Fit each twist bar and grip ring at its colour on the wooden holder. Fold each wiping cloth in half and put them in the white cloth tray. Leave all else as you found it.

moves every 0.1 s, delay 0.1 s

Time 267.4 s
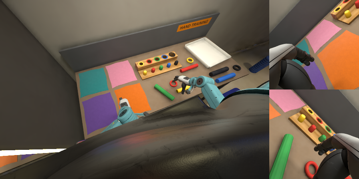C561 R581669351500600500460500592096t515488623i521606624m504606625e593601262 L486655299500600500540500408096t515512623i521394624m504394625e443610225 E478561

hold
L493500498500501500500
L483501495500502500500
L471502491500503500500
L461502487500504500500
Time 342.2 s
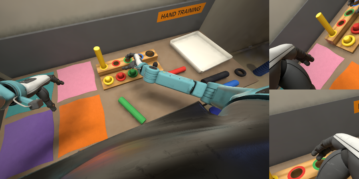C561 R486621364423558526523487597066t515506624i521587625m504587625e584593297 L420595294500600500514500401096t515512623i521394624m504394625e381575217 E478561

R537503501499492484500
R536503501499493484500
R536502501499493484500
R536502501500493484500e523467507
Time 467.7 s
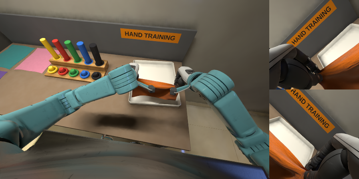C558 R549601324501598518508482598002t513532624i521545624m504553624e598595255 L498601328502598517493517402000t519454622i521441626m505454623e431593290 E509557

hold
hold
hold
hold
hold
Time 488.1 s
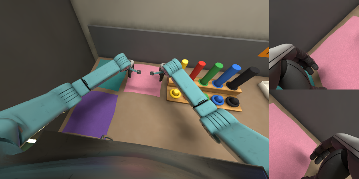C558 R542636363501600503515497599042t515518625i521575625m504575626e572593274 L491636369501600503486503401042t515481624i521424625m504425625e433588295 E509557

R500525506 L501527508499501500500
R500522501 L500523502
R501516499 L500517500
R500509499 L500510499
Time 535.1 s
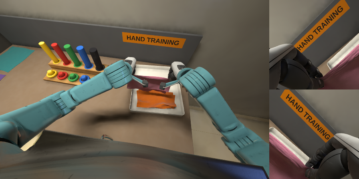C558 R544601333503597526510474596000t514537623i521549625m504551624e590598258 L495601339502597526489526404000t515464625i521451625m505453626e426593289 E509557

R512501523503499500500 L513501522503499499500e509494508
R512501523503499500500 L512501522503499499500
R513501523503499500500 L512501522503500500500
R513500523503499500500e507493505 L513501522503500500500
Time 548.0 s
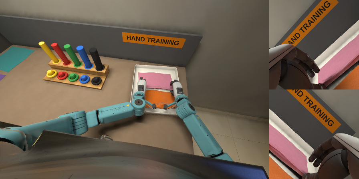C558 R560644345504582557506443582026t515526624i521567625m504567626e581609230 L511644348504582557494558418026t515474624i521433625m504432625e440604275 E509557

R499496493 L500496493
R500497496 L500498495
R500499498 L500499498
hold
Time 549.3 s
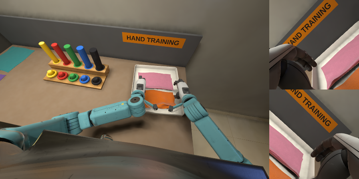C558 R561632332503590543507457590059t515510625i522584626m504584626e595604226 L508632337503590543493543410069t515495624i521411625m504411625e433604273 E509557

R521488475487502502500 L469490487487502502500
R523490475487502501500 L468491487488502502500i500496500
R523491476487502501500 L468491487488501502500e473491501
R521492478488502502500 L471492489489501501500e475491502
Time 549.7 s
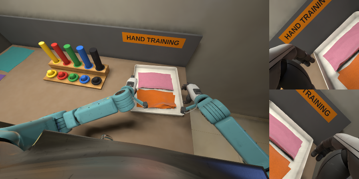C558 R570627321502597526510474596062t515508624i522585626m504585626e607596224 L495627329502597525489525404096t515510624i521398625m504396625e423603273 E509557

R518493481490502501500 L475493491490501501500
R514495485493501501500 L480495493492501501500
R511496490495501501500 L485496495495501501500
R506498495497501500500 L492498497497500501500
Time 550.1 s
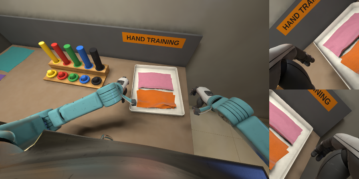C558 R577624312501599512512488599062t515508624i522585626m504585626e615588222 L484624324501599511488511401096t515511624i521397625m504396625e413599273 E509557

hold
R500500500499500500500
hold
hold
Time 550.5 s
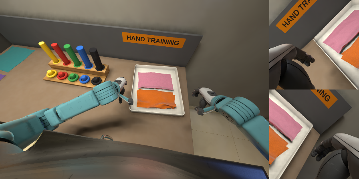C558 R579623311501600509513491599062t515508624i522585626m504585626e617587222 L482623323501600508487508401096t515511624i521397625m504396625e412599273 E509557

R497501508t500503500i500499500m500497500 L506501506t500495501i500501500m500503500
R493503517499499500500t500509500i500493500m500491500 L512503513499500500500t500489501i500507500m500508500
R490505526t500512500i500490500m500488500 L518505520498499500500t500486501i500510500m500512500
R487505531499499500500t500511500i500489500m500487500 L521505524t500489500i500508499m500512500
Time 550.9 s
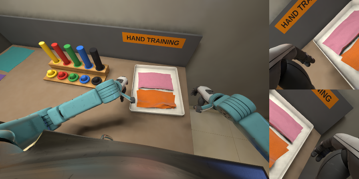C558 R578624314501600508512492599056t515511624i521583626m504582626e615589226 L485624326501600508487508401091t515506625i521400626m504399625e415599275 E509557

R486505533498499500500t500509500i500494500m500494500 L523505526499499500500t500490499i500509499m500512500
R486505533498499500500t500503500i500493500m500496500 L523505526499499500500t500490500i500511500m500512500
R486505533499498500500t500503500 L524505526498499500500t500488500i500512500m500512500
R486505533499498500500t500502499i500496499m500497499 L523505525t500488500i500512500m500512500e526493516
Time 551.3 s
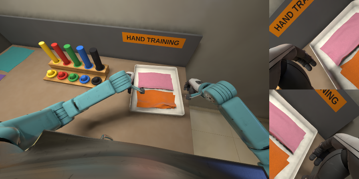C558 R572626328500600505511495599034t515522625i521573626m504571626e607595240 L494626337500600505489505401063t515491624i521413625m504414625e426599281 E509557

R486505533499499500500t501509498i499493498m500496499 L523505525499499499500t500490500i500512500m500512500e525491516
R486505533499499500500t500501500i499500500m499500500 L523506526499498499500t500491500i500510500m500505500
R486505533499499500500i500502500m500501500 L523505526499499500500t500498500i500505500m500505500
R487505534499499501500 L523505526499499500500t500497500i500503500
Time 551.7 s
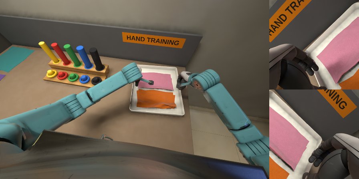C558 R565629341501600503509497600024t516528623i521566625m504567625e598596253 L504629348500600502491502400036t515479625i521428625m504428625e438596288 E509557

R488508533499499501500 L521509526499499500500t500498499i500503499
R490512531499499500500 L518513526499499500500t501490498i500507499m500504499
R494519527 L512520523t500499500i501500500m500501500
R498525522 L506525520i500498501
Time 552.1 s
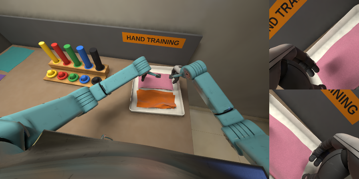C558 R560632355500600500507500600029t515525624i521569625m504569625e589594265 L512632359499600500492500400027t515474624i521433625m504431625e450590293 E509557

R501527514 L502527513
R501526507 L501525507m500499500
R501522502 L500521502e502500500
R500517500 L499516500e500499501
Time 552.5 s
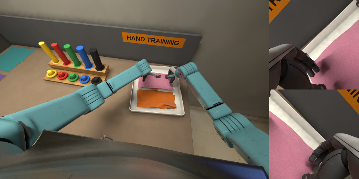C558 R559643362500600500507500600029t515525624i521570625m504569625e583593269 L514643365499600500493500400029t515475624i521431626m504431625e456588293 E509557

R500509500 L498509501
L500503500500500499500
R500501499
hold
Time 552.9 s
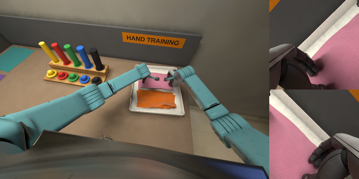C558 R559647362500600500507500600029t515525624i521570625m504569625e582594269 L514647366500600500493500400029t515475624i521431626m504431625e456588294 E509557

hold
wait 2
R501501500 L500501500
L500502500
R500501500
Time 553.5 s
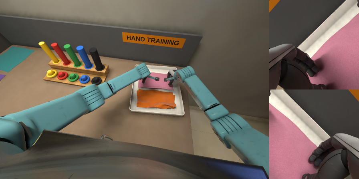C558 R559648362500600500507500600029t515525624i521570625m504569625e582594269 L514648366500600500493500400029t515475624i521431626m504431625e456588294 E509557

R500502500 L500501500
L500501500
R500502500 L500501500
L500501500
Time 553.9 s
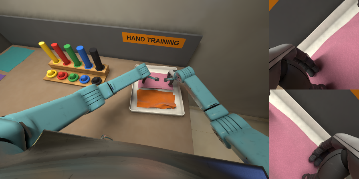C558 R560648362500600500507500600029t515525624i521570625m504569625e582594269 L514648365500600500493500400029t515475624i521431626m504431625e457588294 E509557

R499501500 L500502500
R499501500
R500502500 L500501500
L500501500
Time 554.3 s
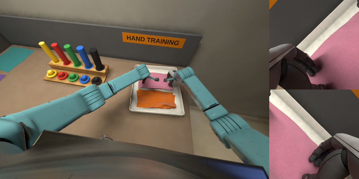C558 R559649362500600500507500600029t515525624i521570625m504569625e581594269 L514649365500600500493500400029t515475624i521431626m504431625e457588293 E509557

R500502500
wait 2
Rm500501501 L500501500
Ri500500501
R500501500m499501501 Li501500499
Rt500499500
L500501500
L500501500
R500501498m500502500 L500501499i500500501
R500501497 L500501497
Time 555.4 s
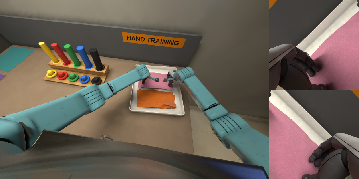C558 R559649362500600501507499600030t515524624i521569626m504569625e581594269 L514649365500600500493500400029t515475624i522431625m504431625e457588293 E509557

R500501496i500500499 L499501496
R500501495m501500500 L499501495i499501500m499500500
R500501495 L500501494
R500501495t500501500m501499500 L500501494
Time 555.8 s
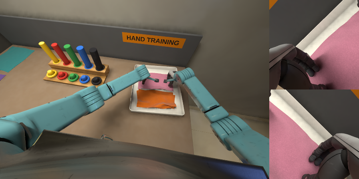C558 R559649361500600501507499600031t515524624i521569625m504571625e582595268 L514649364500600501493501400030t515475624i521430626m504430625e456589293 E509557

R500501495m500498500 L499501495
R500502495t500503500m500499500 L499501495
R500502496t501506499i500497500m500497499 Li500502499m501501500
Rt501508498i500495499m500496499 L500501498
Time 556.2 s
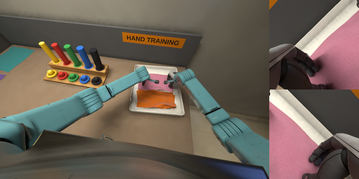C558 R559649359500600501507499600028t515526624i521569625m504571625e583596266 L513649362500600501493501400030t515475624i521430626m503430625e454591292 E509557

R500501499t500505499i500496500
Rt500501500i500499500m500498500 L500501500
Li500499500
hold
Rt500498500
R500501499t500497501i500501501 L500501499
R500501497 L500501497t500501500m500500501
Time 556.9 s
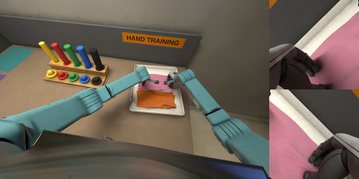C558 R559649358500600501507499600021t516531623i521566625m504568625e583596266 L513649362500600500493500400029t515475624i521431625m504431625e454591292 E509557

R500501496 L500501495
R499501495 L500501495
R499502494 L499501495m500501500
R500502495m500499500 L499501495
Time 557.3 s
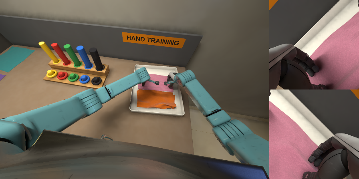C558 R559649357500600501507499600023t515529624i521567626m504568625e584597264 L513649360500600501493501400031t515476624i521431625m504430626e453592291 E509557

R500501495 L499501495m500502499
R500501494 L500501495
L500501496
R500501498
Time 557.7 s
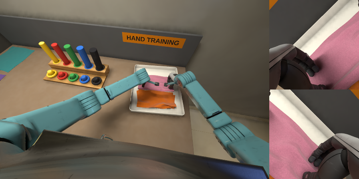C558 R559649355500600501507499600023t515529624i521567626m504568625e585598263 L513649358500600500493500400030t515476624i521431625m504431625e452593290 E509557

hold
Lt500499500
Lt500499500
R500497499 L500496500t500500501
R500490499 L500488500t500501500
R500480498 L498479499
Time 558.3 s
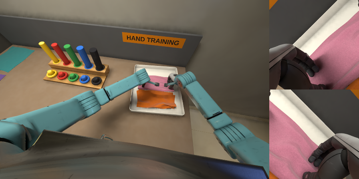C558 R559649354500600500507500600023t515529624i521567626m504567625e585598262 L513649357500600500493500400029t515475624i521431625m504431625e452593290 E509557

R501472495t500496500i500503499m500502500 L495473495m500499500
R504473487 L490474489
R508479477500501500500i500502500 L483480482501501500500
R507488478 L484488483t500499500
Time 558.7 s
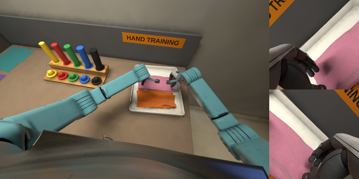C558 R560639351500600501507499600027t515526624i521569625m504568625e589597260 L511639355500600500493501400030t515476624i521431625m504431625e447593290 E509557

R504495488500501500500 L491495491
hold
R500501501500500500500
hold
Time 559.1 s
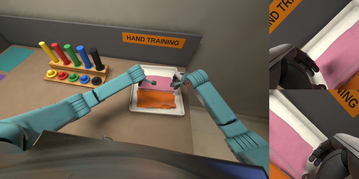C558 R562636345500600501509499600029t515525624i521569625m504569625e592598256 L507635351501600502492502400030t515475624i521431625m504430625e441596288 E509557

hold
R504495487501500500500t500494500i500505500m500506500 L491496490501500500500t500506500i500494500m500494500
R508490474502501500500t500489500i500511500m500511500 L482491480502501500500t500512500i500488500m500488500
R510488468503501500500t500485500i500515500m500515500 L477489474502501500500t500517500i500484500m500484500e470506490
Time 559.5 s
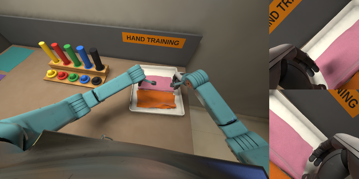C558 R562635345500600501508499600030t515525624i521569626m504569625e593598254 L506635350500600502492502400030t515475624i521431625m504430625e440596287 E509557

R510489468502501500500t500488500 L477489475502501500500t500519500i500482500m500483500
R511490469501501500500 L477490476502501500500t500519500i500482500m500482500
R511490469501501500500 L477490476t500516500i500484500m500482500
R510490468501501500500i500501500 L477490475501501501500t500513499m500487500
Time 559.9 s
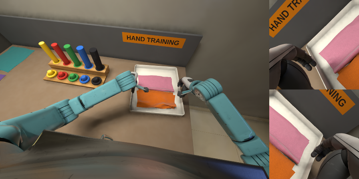C558 R567630330500600505510495599060t515509624i521584626m504585625e601598242 L496630338501600506490506401073t515497625i521409625m504409625e427599282 E509557

R510490469501501500500e518490473 L478490476501502501500
R509490473501501499500e517489476 L480490479501502500500i500497500
R508492476501501499500e514490479 L482492481501501500500
R506494481501501500500 L486494485i500498500
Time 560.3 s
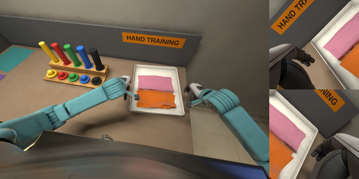C558 R572625318501600508511492599062t515508624i521585626m504585625e609594230 L487625328501600508488508401096t515510624i521398625m504396625e416599276 E509557

R505496486 L490495489501500500500
R503498493
hold
hold
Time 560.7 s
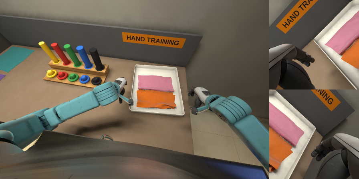C558 R574623312501600509512491599062t515508624i521585626m504585625e612591224 L482623323501600509487509401096t515510624i521397625m504396625e411598273 E509557

L500500500
hold
B500503500
B499507500
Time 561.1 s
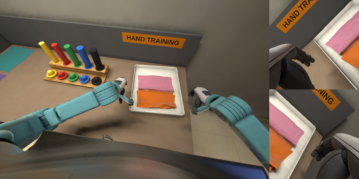C558 R574623311501600509512491599062t515508624i521585626m504585625e612591224 L482623323501600509487509401096t515510624i521397625m504396625e411598273 E509557

B498512500
R499499500 B498518500
B497523500
B496527499
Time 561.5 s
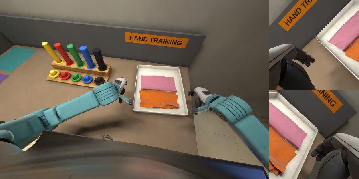C558 R574623312501600509512491599062t515508624i521585626m504585625e613591224 L482623323501600509487509401096t515510624i521397625m504396625e412598273 E509557

B496532499
B496536500
B495540500
B494544499
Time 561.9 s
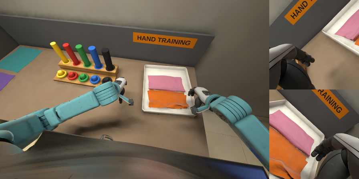C558 R574623312501600509512491599062t515508624i521585626m504585625e615591224 L482623323501600509487509401096t515510624i521397625m504396625e414598273 E509557

B494548499
B493552499
B493556499
B492559499
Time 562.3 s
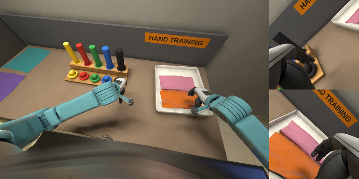C558 R574623311501600509512491599062t515508624i521585626m504585625e615591224 L482623323501600509487509401096t515510624i521397625m504396625e414598273 E509557

B492561500
B492564500
B492566499
B491568499
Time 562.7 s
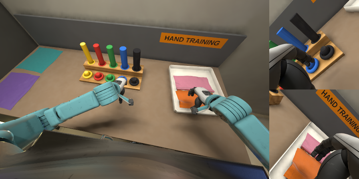C558 R574623312501600509512491599062t515508624i521585626m504585625e616591224 L482623323501600509487509401096t515510624i521397625m504396625e415598273 E509557

B491569499
B491571499
B491572499
B491572499
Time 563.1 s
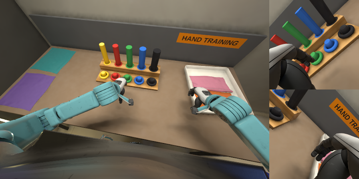C558 R574623312501600509512491599062t515508624i521585626m504585625e616591224 L482623323501600509487509401096t515510624i521397625m504396625e415598273 E509557

B491572499
B491572499
B491572499
B491571499
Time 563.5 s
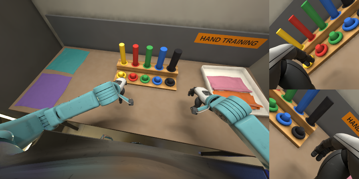C558 R574623312501600509512491599062t515508624i521585626m504585625e612591224 L482623323501600509487509401096t515510624i521397625m504396625e411598273 E509557

B491569499
B491568499
B491566499
B492564499
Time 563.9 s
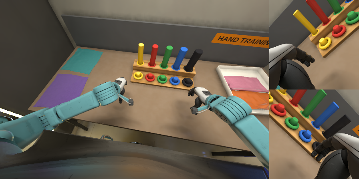C558 R574623312501600509512491599062t515508624i521585626m504585625e616591224 L482623323501600509487509401096t515510624i521397625m504396625e415598273 E509557

B492561499
B492558499
B493555499
B494552500
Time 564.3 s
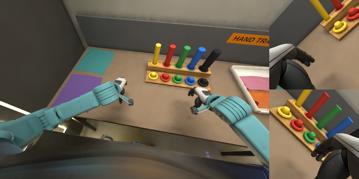C558 R574623312501600509512491599062t515508624i521585626m504585625e616591224 L482623323501600509487509401096t515510624i521397625m504396625e415598273 E509557

B494548500
B494544499
B495540499
B495536500
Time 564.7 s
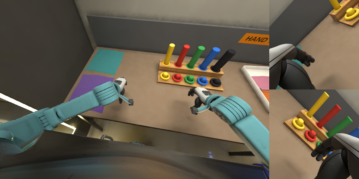C558 R574623312501600509512491599062t515508624i521585626m504585625e615591224 L482623323501600509487509401096t515510624i521397625m504396625e414598273 E509557

B496531500
B497526499
B497522499
B498517500
